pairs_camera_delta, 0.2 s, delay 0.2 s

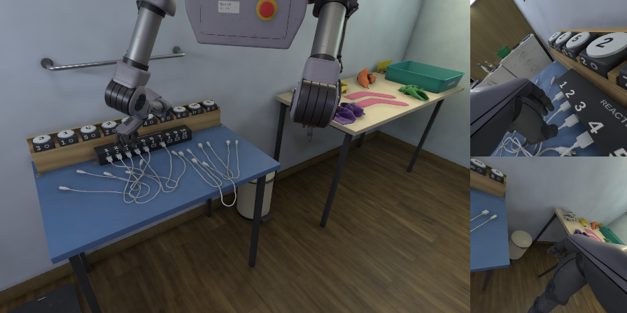R 286 -97 1089, -4 84 54, 12 -53 84, 96, tips 15 -12 123, 26 105 124, 5 106 125, -16 106 122, -40 102 103. L -450 -45 1172, -7 85 52, 81 -26 53, 25, tips 13 -27 124, 22 -67 125, 5 -67 125, -11 -40 61, -27 -38 55. Base. Camera 695, 4 -84 -54

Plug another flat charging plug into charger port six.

R: position x=+0 y=+0 z=+0 | L: position x=+5 y=-2 z=-6 rotation rx=-0.1 ry=+0.0 rz=-0.1 grip=-1 thumb thumb_x=+2 thumb_y=+0 thumb_z=+0 index index_x=+0 index_y=+1 index_z=+1 middle middle_x=+0 middle_y=+1 middle_z=+0 ring ring_x=+0 ring_y=+0 ring_z=+5 little little_x=+0 little_y=+0 little_z=+4 | base forward=+0 left=+0 turn_left=+0.0
